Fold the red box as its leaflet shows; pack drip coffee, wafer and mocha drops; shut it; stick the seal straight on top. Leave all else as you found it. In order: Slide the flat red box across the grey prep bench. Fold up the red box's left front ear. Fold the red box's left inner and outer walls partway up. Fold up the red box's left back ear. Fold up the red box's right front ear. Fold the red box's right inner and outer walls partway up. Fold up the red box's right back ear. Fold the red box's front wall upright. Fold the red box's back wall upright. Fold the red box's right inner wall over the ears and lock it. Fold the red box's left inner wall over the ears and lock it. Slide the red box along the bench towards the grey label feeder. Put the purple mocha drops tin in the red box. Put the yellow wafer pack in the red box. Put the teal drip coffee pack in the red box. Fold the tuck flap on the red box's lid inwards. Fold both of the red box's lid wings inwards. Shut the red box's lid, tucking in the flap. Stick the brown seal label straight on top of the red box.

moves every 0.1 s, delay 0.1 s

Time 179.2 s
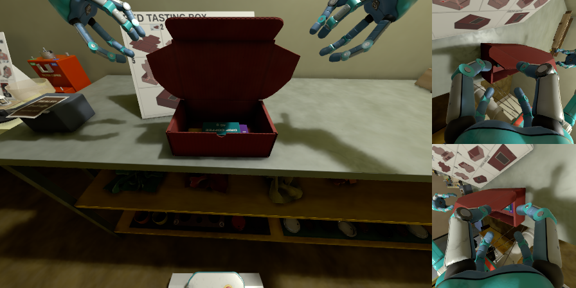C543 R556510340430570511538550422060t500463623i536500623m500536623r464500623e629455272 L455512341570571507542451576058t500536623i536500623m500464623r464500623e382449279 E500543

R497506499507501505500 L505504499508498499500
R494513500513502509500t500504500i496500500m500495500r504500500 L510510500515497499500t500496500i495500500m500504500r504500500
R492515500513502510500t500512500i488500500m500488500r512500500 L514513500513498500500t500489500i488500500m500512500r512500500
R489514502511501509500t500505500i495500500m500495500r505500500 L517514502508499500500t500495500i495500500m500505500r505500500
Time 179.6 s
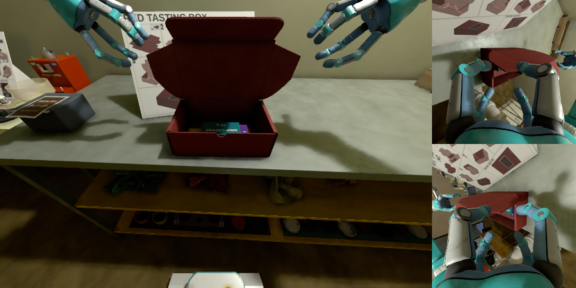C543 R554514340425563520532562428056t500465623i535500623m500535623r465500623e632462270 L458515341570569518540441570055t500534623i534500623m500465623r465500623e381450278 E500543

R485515504506501505500t500505500i495500500m500494500r505500500 L515514503t500495500i494500500m500505500r505500500
R483513505502501502500t500505500i494500500m500494500r506500500 L510510503t500495500i494500500m500505500r505500500
R486508503t500505500 L506505502t500495500
R491504501t500505500i494500500m500494500r506500500 L505503501t500495500i494500500m500505500r505500500
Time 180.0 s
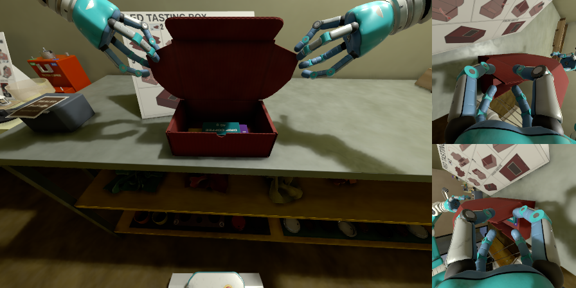C543 R548520342421555525527569433040t500473623i527500623m500526624r473500623e630468272 L464521343570568521540438568040t500526623i526500624m500473623r473500623e384453281 E500543

R495503501t500505500i494500500m500494500r506500500 L505502500t500495500i494500500m500506500r506500500
R495502501t500505500i494500500m500494500r506500500e495499506 L504502500i494500500m500505500r505500500
R497501500t500505500i494500500m500494500r506500500 Lt500495500i494500500m500506500r505500500e503499502
Rt500505500i494500500m500494500r506500500 Lt500495500i494500500m500506500r506500500
